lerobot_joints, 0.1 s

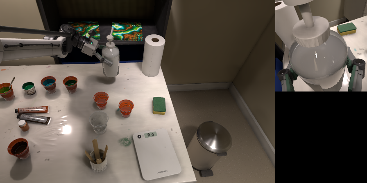R joints 19 68 123 -64 85 -92, 787 -503 179, -22 -88 -43, -97 24 0, 89. Torso joints 311. Camera -32 -475 837, 65 -14 -74, -13 -99 7
{"j1.pos": 19.3, "j2.pos": 68.0, "j3.pos": 123.3, "j4.pos": -64.4, "j5.pos": 85.1, "j6.pos": -92.2, "grip.pos": 70, "t1.pos": 311.0}

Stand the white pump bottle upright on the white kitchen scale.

{"j1.pos": 20.0, "j2.pos": 63.8, "j3.pos": 123.1, "j4.pos": -64.6, "j5.pos": 84.6, "j6.pos": -92.3, "grip.pos": 55, "t1.pos": 311.1}
